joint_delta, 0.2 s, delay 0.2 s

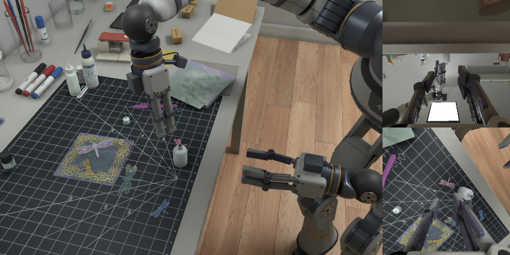R joints 151 34 41 67 -41 -77 18, 531 -269 77, -2 19 -98, 7 98 19, 30. L joints 37 19 137 124 -162 -27 4, 426 -78 41, 63 -78 0, 78 63 0, 52. Torso joints 344. Camera 856 292 648, -44 -60 -67, -81 59 0

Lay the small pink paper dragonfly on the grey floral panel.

R511512518543448475375500 L501499500502500497500500
